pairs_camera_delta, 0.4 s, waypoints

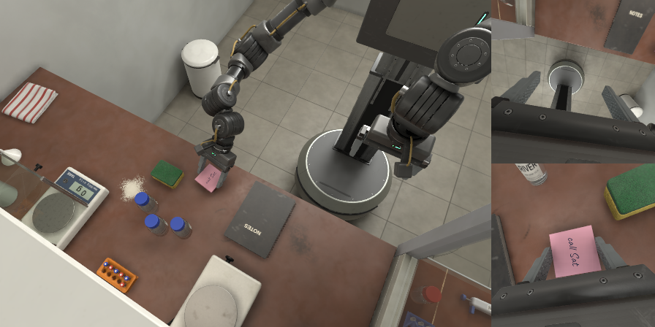R -119 45 1008, -33 77 55, -78 -55 30, 75. L 299 -4 669, 4 43 90, -87 -43 25, 110. Camera 952, -4 -43 -90

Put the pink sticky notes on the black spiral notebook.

R: position x=-1 y=-8 z=-18 rotation rx=+0.0 ry=+0.0 rz=+0.1 grip=-8 | L: position x=+0 y=+0 z=+0
